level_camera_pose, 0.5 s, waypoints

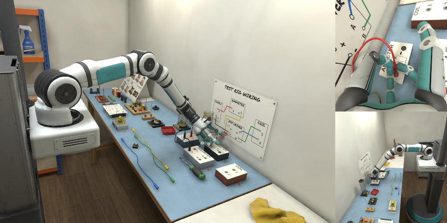R 298 590 1117, 71 60 -36, -62 78 8, 5, tips 0 -3 131, 89 -29 145, 14 14 130, -6 5 131, -89 -29 145. Base. Camera 665, 2 36 93, 100 -7 0
R574648529571560464438578508005t500500500i500500500m500500500r500500500l500500500 B500500500

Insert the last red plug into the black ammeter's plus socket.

R573649532554579471418557505001t500512488i501500500m492495494r510491490
